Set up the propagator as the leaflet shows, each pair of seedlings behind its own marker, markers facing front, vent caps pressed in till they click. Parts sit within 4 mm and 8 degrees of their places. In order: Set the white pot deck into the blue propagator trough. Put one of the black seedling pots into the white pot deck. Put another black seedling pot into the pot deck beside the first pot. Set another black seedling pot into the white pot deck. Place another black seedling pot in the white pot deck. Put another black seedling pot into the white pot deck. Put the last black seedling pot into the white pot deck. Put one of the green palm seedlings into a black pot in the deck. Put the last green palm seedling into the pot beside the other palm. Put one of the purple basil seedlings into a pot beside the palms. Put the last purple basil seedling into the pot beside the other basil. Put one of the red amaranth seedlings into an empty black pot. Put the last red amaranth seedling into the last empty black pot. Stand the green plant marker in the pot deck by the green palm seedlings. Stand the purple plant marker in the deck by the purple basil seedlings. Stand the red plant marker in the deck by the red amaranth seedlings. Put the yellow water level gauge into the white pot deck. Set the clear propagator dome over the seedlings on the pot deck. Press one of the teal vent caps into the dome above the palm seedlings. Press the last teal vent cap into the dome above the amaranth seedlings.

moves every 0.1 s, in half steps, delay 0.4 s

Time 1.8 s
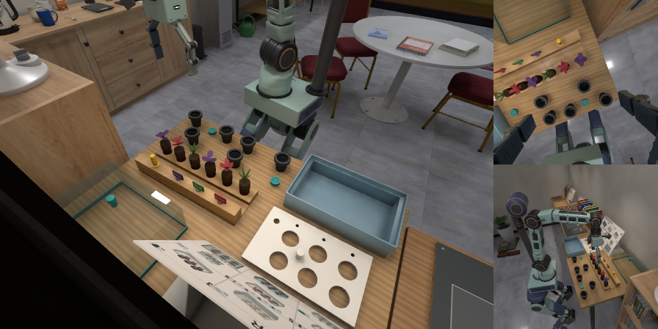C547 R449581421501600500424500565138e517506475

hold
R500496500
R500486500e500486500
R500474500e500472500
R500462500e500462500
R500452500e500460500
R500448500e500458500
R500456500e500458500
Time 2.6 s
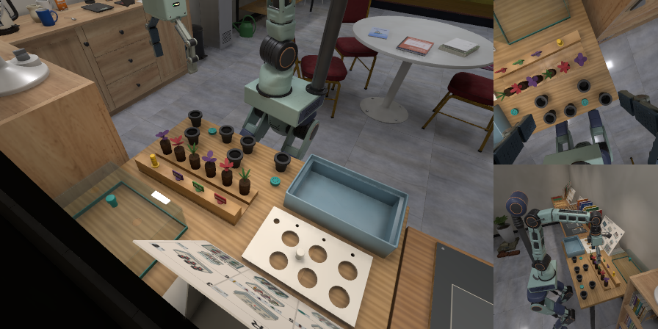C547 R449579421501600500424500565138e517505475

R500460500e500458500
R500460500e500458500
R500460500e500458500
R500456500e500458500
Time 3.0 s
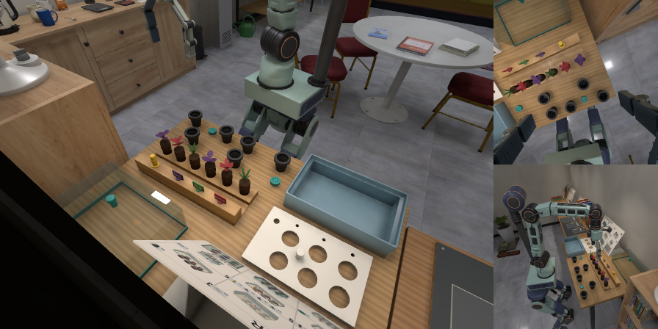C547 R449569421501600500424500565138e517496475

R500458500e500460500
R500462500e500460500
R500464500e500460500
R500462500e500460500
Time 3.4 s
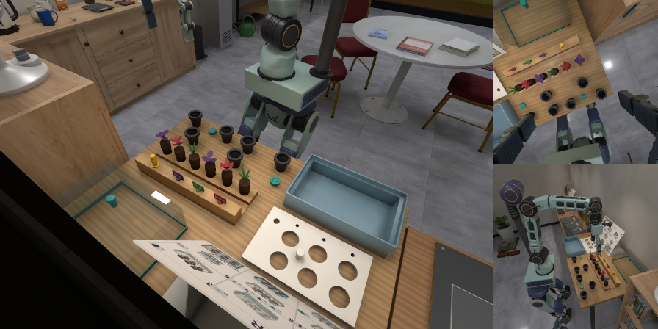C547 R449560421501600500424500565138e517487475

R500460500e500460500
R500464500e500460500
R500474500e500462500
Re500480500
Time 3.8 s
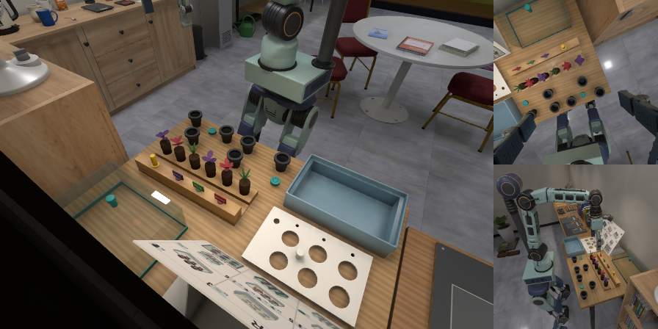C547 R449551421501600500424500565138e517478475

hold
hold
hold
hold
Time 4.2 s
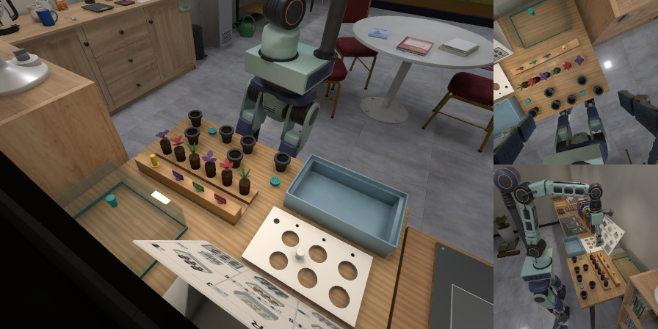C547 R449544421501600500424500565138e517470475

R513514483500500500460
R530532465500498500460
R546550445500498500460
R552560436498498501460
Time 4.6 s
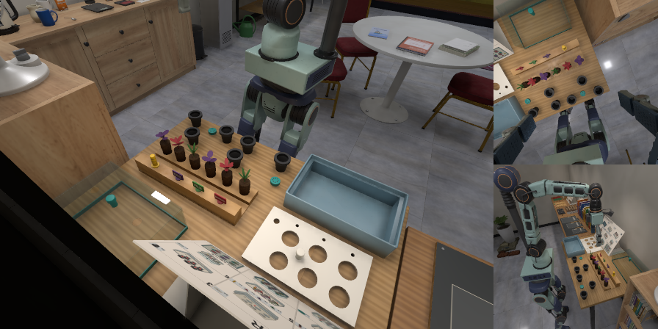C547 R449544421501600500424500565138e517469475

R556564431498496501460
R559564432498496501460
R557562433498496501460
R556562431497498499463
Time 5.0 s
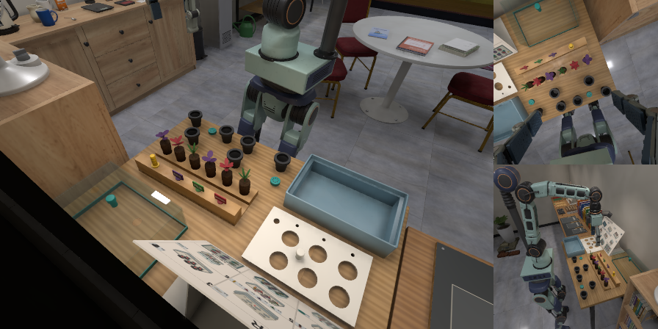C547 R456553412501600500423500564115e517469473

R556564431497498499500
R556564431497496499500
R558564430
R558564430498498501500
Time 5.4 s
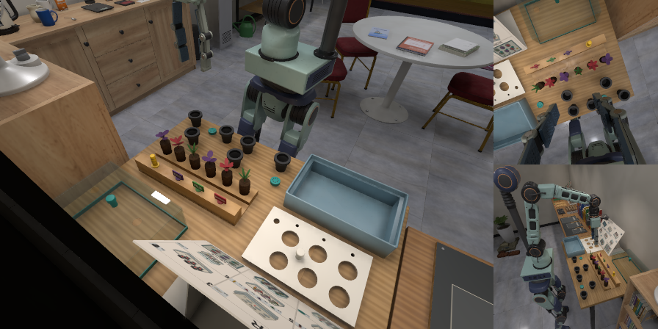C547 R469567397500600500421500562057e515470468

R556564431498496501500
R557564433
R558564430497498499500
R556562431497496499500
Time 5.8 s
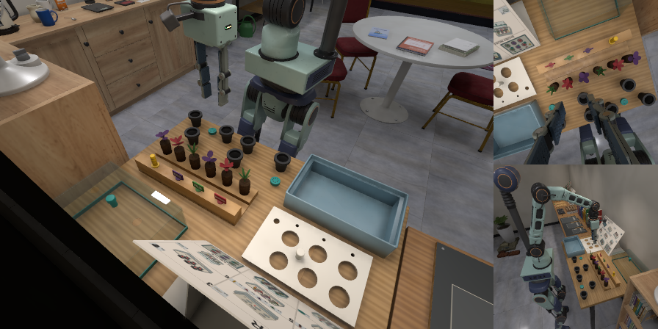C547 R481581382500600500420500561042e511473458

R556562431
R556564431497498499500
R559566432497498499500
R558564430497496502500
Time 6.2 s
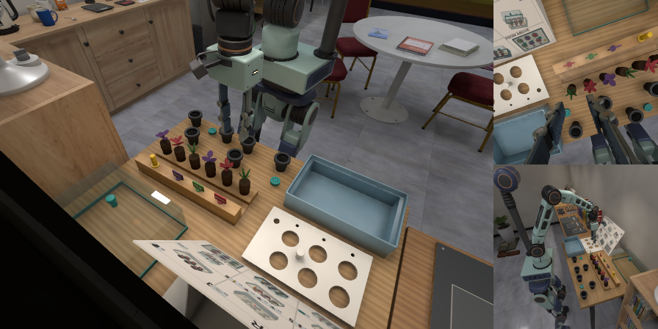C547 R494595367499600500419500559042e507479444

R556564431
R556564431497498499500
R554564432497496499500
R556564431
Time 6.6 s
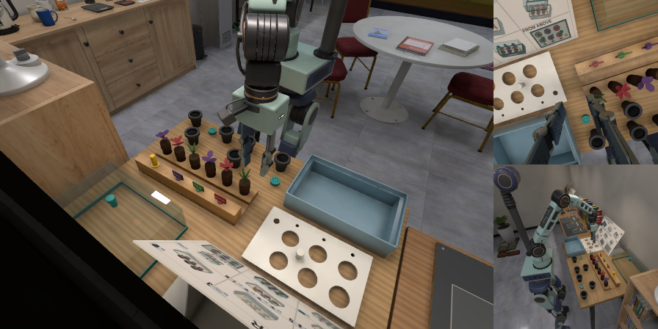C547 R506610352499600499418500557042e508489428

R558564430497498502500
R554562432497496502500
R549560436
R543554442497498499500
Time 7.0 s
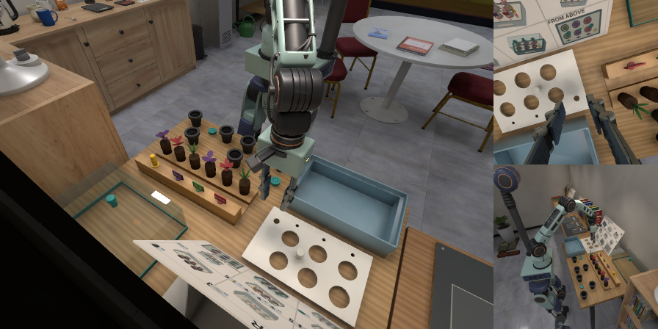C547 R519624337499600499416500555042e513503413

R534538457
R522524472497498499500
R509510485
hold
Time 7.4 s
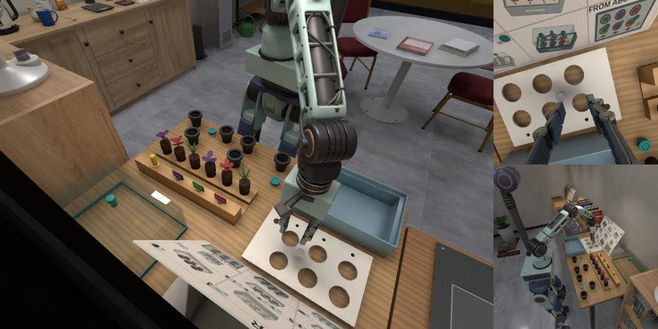C547 R530638323498600499415499553042e521521400

hold
hold
R498520501
R497540502
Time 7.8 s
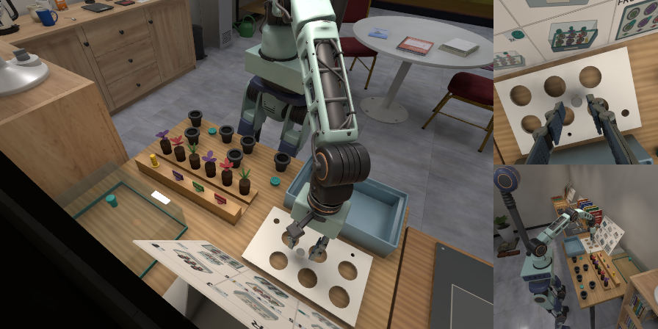C547 R535642318498600498415500552042e524531396

R498544501
R500536500
R500522500
hold
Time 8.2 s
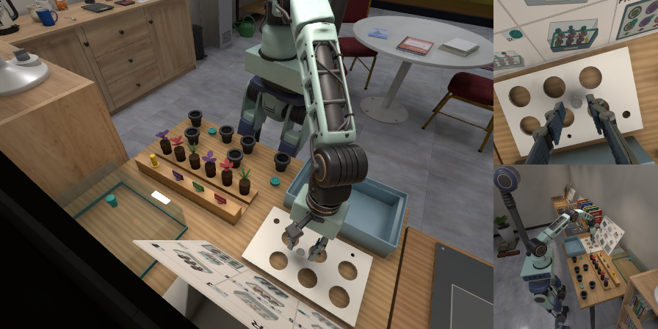C547 R534645318499600497415500552042e524532396

R500500500
R500500500500500500470
hold
hold
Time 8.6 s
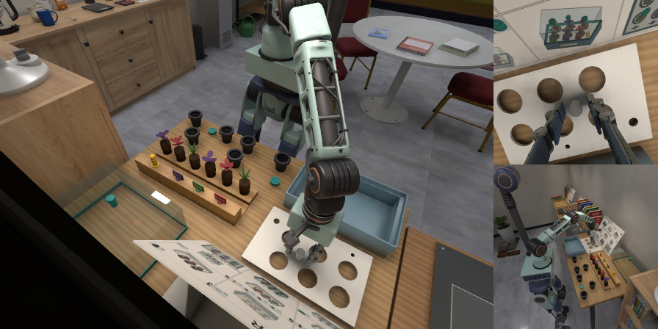C547 R534652318499600497415500552042e524537395

hold
hold
hold
hold
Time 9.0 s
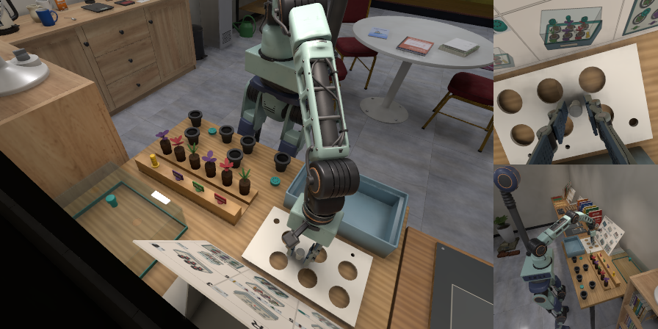C547 R534652318499600497415500552027e524537395

hold
R500476500
R500450500
R500422500e492452514
R503414505e494448516
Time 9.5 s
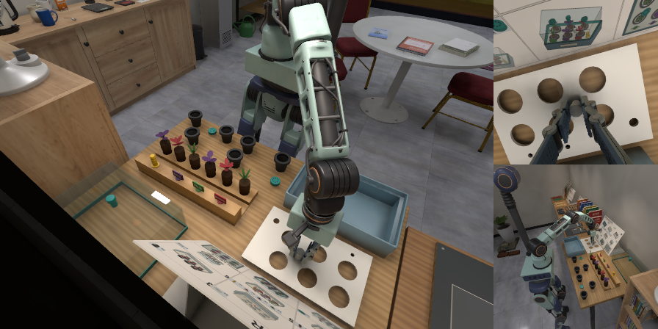C547 R534652318499600497415500552020e524537395

R517430520e501442521
R534462542e509444522
R551484562e518440529
R559494574e525442529
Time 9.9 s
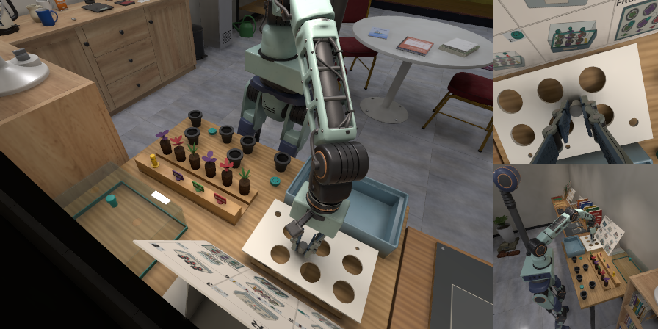C547 R534640318498600497415500552020e524530397

R565498580e529446531
R564498578502502499500e531454530
R565498580e533460529
R565498580e533462529
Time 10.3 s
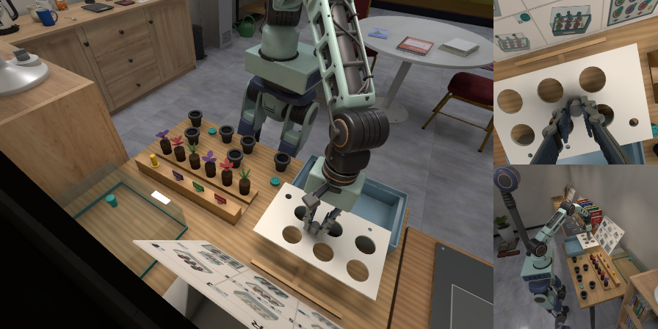C547 R543632329498600497415500553020e526517402

R561498573e532468527
R554500566e529476524
R541504550e521486515
R527506531
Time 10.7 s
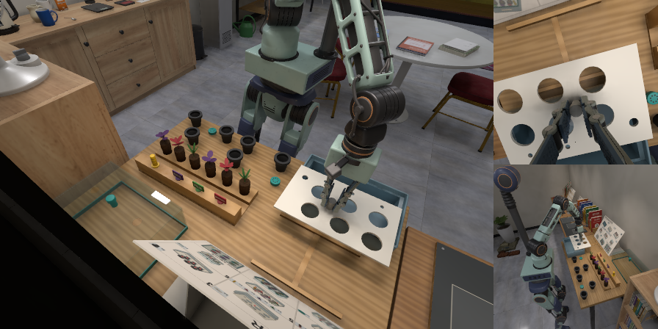C547 R557632346498600497415500553020e533505409

R511504514
hold
hold
hold
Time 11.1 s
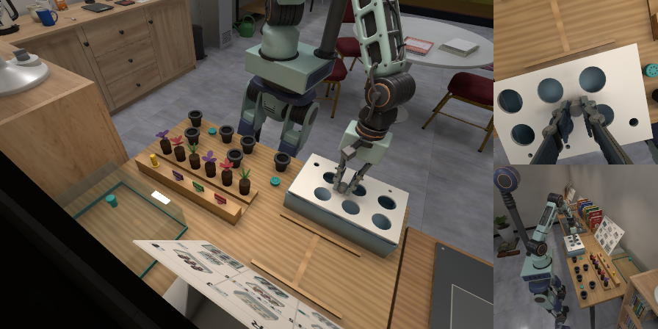C547 R567633359498600497415500553020e540500415

R500512500
R498524501
R498528501
R498520501
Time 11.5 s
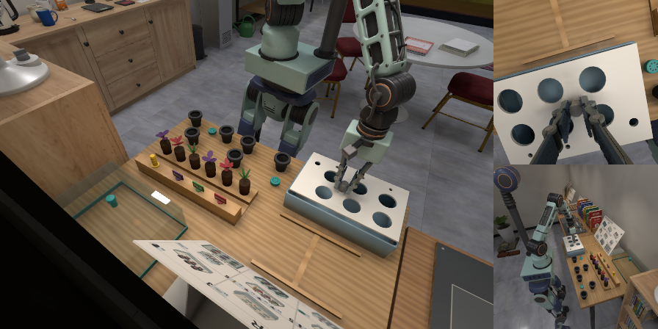C547 R568634360498600497415500553020e540500415

R500512500
R500506500
hold
hold
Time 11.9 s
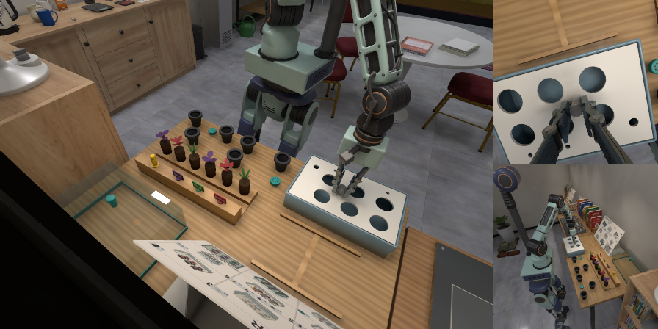C547 R568638360498600497415500553020e541502413

hold
R500500500500500500516
hold
hold
hold
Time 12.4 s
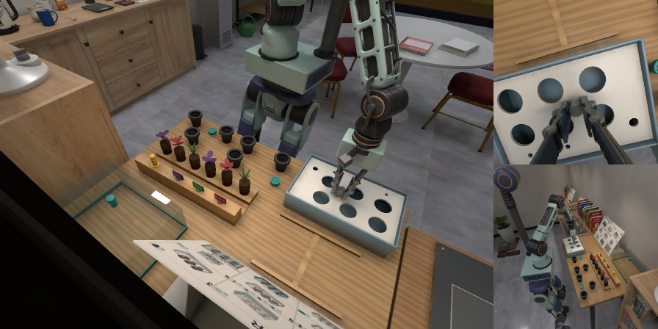C547 R568640360498600497415500553020e541503412

hold
hold
hold
hold
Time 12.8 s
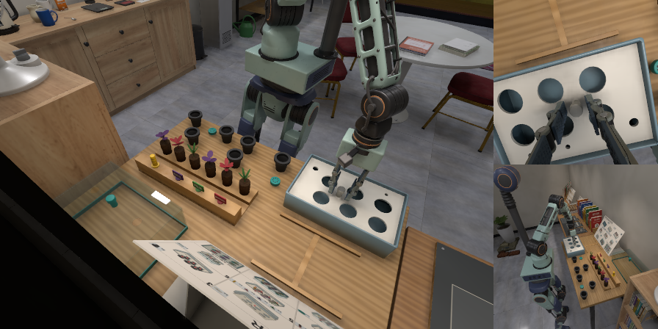C547 R568640360498600497415500553037e541503412

R500474500
R496448505500500500537
R481444522
R462458541
R445486559502500499500
R435510572
R429520578504500500500
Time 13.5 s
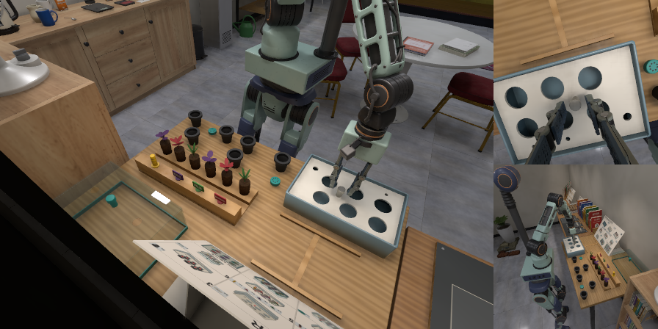C547 R567633361498600497415500553041e540500415

R429522578
R428522577
R428522577502502499500
R435522572503502498500
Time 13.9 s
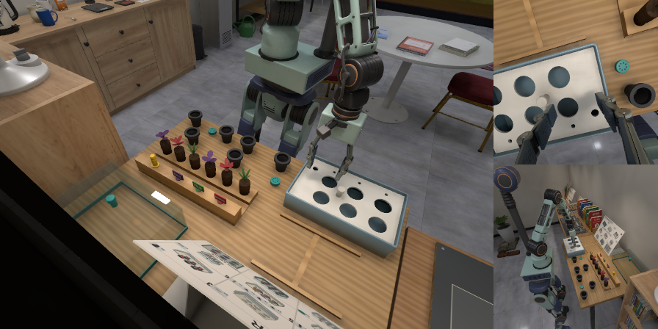C547 R554631374499600498415501553073e534491423

R441522564
R460524545
R478524526
R492516510
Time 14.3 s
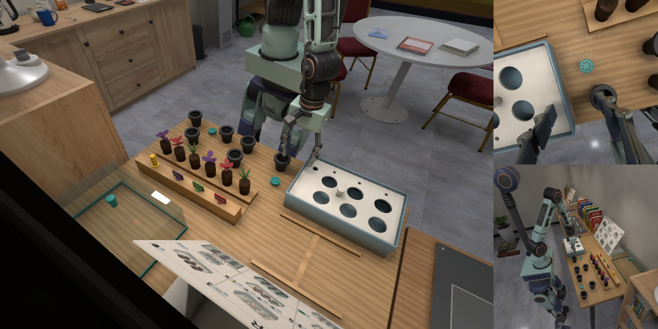C547 R539636391500600499416501554073e527487428

R497506502
R498500501501500502500
hold
hold
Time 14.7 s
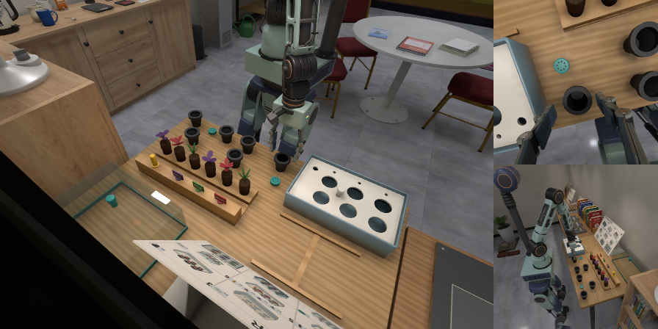C547 R531641400501600500416501554073e523487427

R500510500
R499522498
R499524498
R499518498
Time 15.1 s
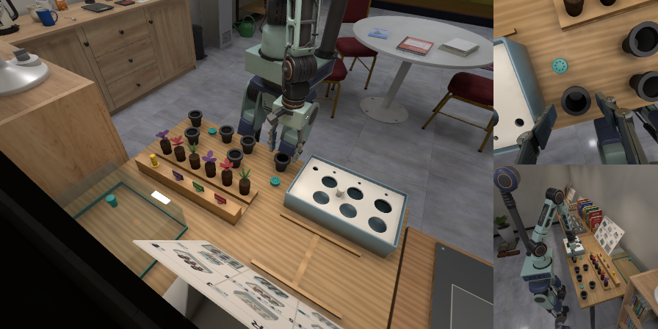C547 R531641400500600500416500554073e523487427

R500512500
hold
R502502499
R500500500500500500470
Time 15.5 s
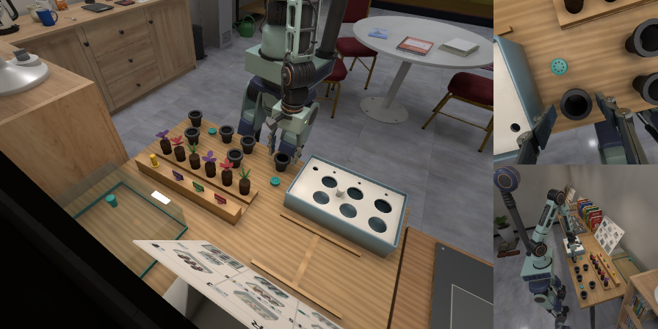C547 R531645400500600500416500554073e524490423

hold
R500500500
hold
hold
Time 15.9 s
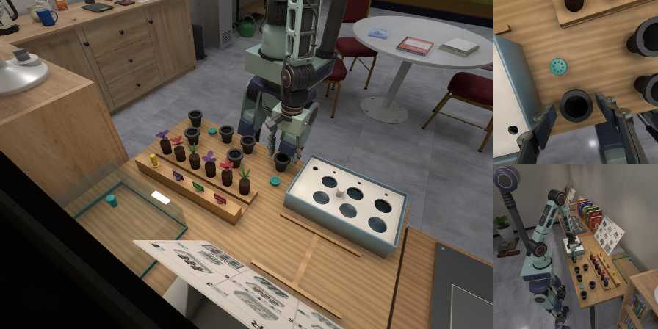C547 R531646400500600500416500554073e525491422

hold
hold
hold
R500474500
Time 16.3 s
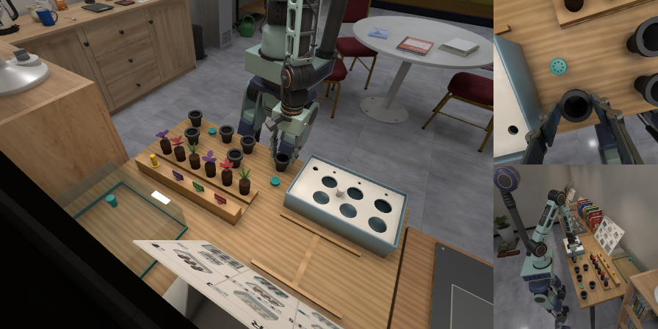C547 R531646400500600500416500554057e525491422

R500446500
R498420501
R502406499
R515408486
R529424467e497474547
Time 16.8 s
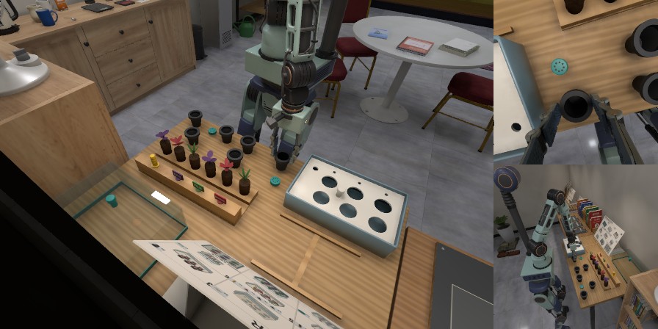C547 R531642399500600500416500554057e524490424

R548456446
R564484429
R574498420
R573500418
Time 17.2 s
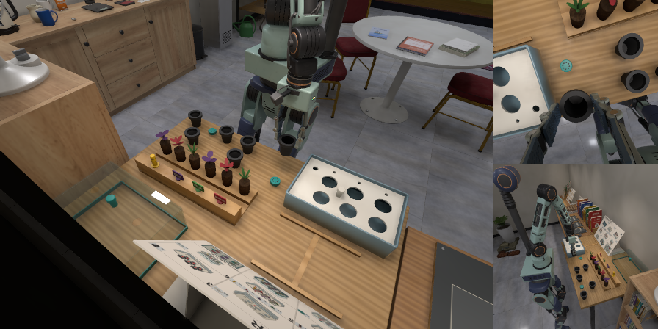C547 R533623398500600500416500554057e522478441

R572500419
R571502422
R573500421
R573500421
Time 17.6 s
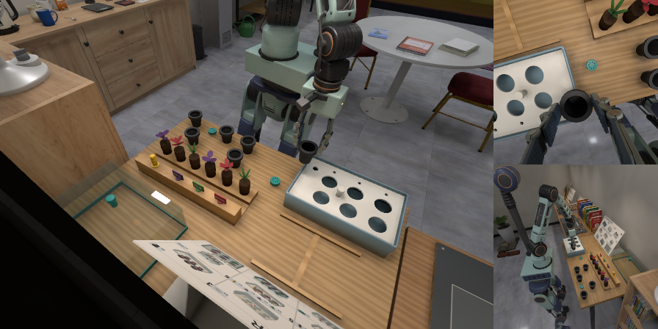C547 R547619382499600501416499554057e525481436

R571500422
R570500420
R570500420
R571502422
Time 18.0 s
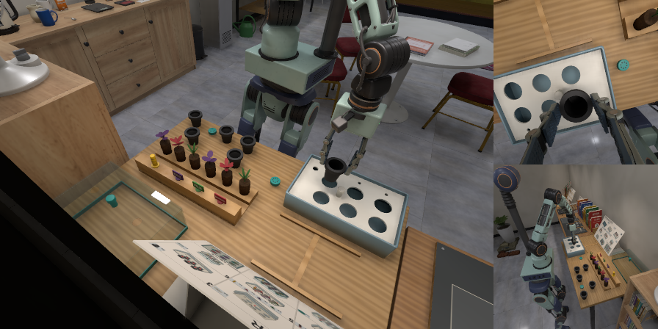C547 R562619365499600501416499554057e532489424

R565508428
R556516439
R535524461
R516530480
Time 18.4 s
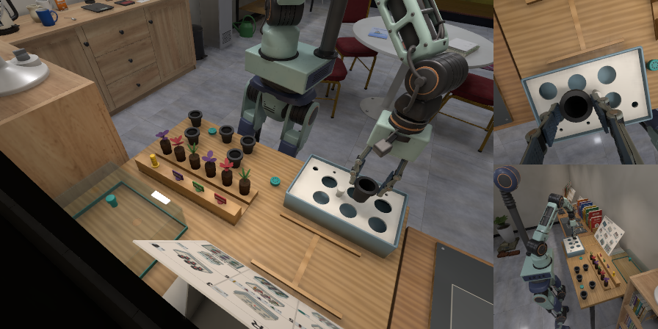C547 R578619347500600501416499554057e540501413

R506518494
R500506500
hold
hold
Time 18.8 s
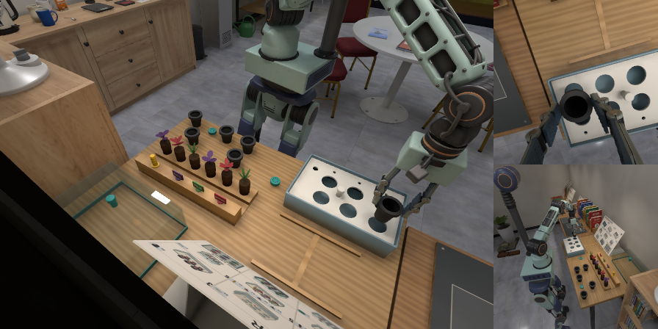C547 R588623336499600501416499554057e549515406

R499520498
R500542500
R500560500
R500564500500498500500e499536484
